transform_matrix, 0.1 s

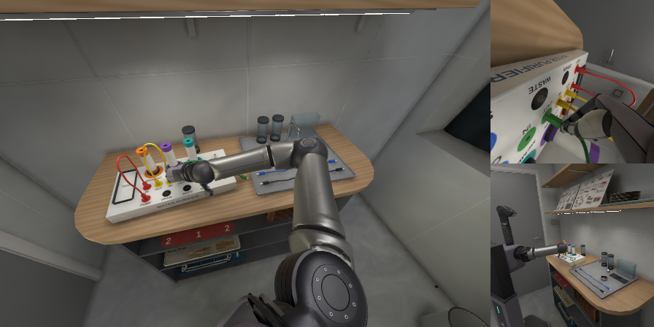R 595 -153 942, 76 -32 -57, 39 92 1, 0, tips 13 35 105, 14 43 106, 5 38 53, -9 36 47. Base. Head -43 45. Camera 108 -57 1411, 53 -48 -70, -68 -74 0
matrix: -0.524 0.393 0.756 0.595 0.228 0.920 -0.319 -0.153 -0.821 0.005 -0.571 0.942; gripper: 0.000; thumb: 0.013 0.035 0.105; index: 0.014 0.043 0.106; middle: 0.005 0.038 0.053; ring: -0.009 0.036 0.047
base: 0.000 0.000 0.000
head: -0.742 0.780

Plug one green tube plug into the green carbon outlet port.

matrix: -0.537 0.393 0.746 0.594 0.230 0.919 -0.319 -0.154 -0.811 0.000 -0.585 0.927; thumb: 0.015 0.057 0.096; index: 0.018 0.024 0.097; middle: 0.005 0.037 0.053
